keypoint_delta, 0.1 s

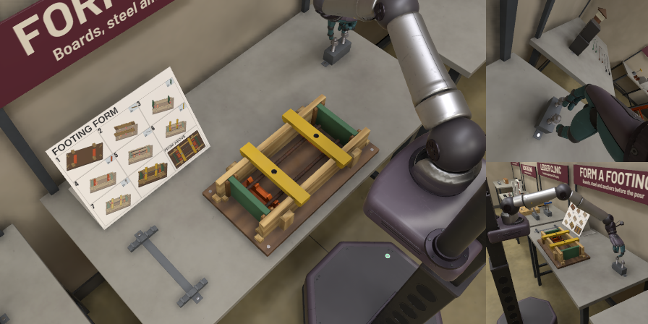R 307 1203 1255, 0 100 -1, 73 0 69, 38, tips 15 20 125, 23 73 126, 6 73 125, -10 40 67, -21 40 59. Base. Camera 2154, -1 85 52, 100 1 0

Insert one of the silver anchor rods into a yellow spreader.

R499528499498500498504500504t500500500i500500500m500500500r500500500l500500499
